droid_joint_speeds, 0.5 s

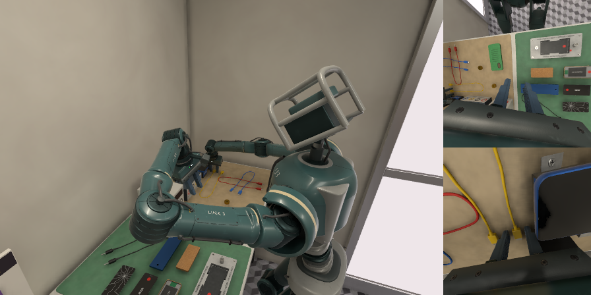R joints 74 24 -80 36 59 -79 89, 645 -357 15, 10 -31 -94, 96 29 1, 32. L joints 119 50 -99 109 -52 89 -123, 373 158 288, -18 -25 -95, 2 97 -26, 28. Torso joints 423. Base. Camera -66 693 775, 48 -76 -43, -84 -54 3

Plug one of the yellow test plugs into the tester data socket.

[0.00, 0.00, 0.00, 0.00, 0.00, 0.00, 0.00, 1.00, 0.00, 0.00, 0.00, 0.00, 0.00, 0.00, 0.00, 0.74, 0.000, 0.000, 0.000, 0.000]
